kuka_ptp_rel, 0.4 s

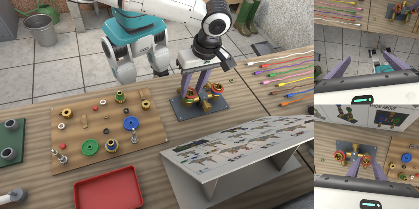R joints 106 22 -111 77 -72 80 -113, 536 -126 948, 0 0 -100, -28 -96 0, 45. L joints 144 50 -106 108 131 -104 59, 341 229 1179, 0 0 -100, 0 -100 0, 128. Torso joints 356. Base. Camera 771 -459 1429, -43 36 -83, 57 82 6

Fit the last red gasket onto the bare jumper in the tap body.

R: PTP_REL {A1 -0.93, A2 -0.01, A3 -0.35, A4 0.16, A5 -0.66, A6 -0.96, A7 0.19}
R: GRIP(35.1)
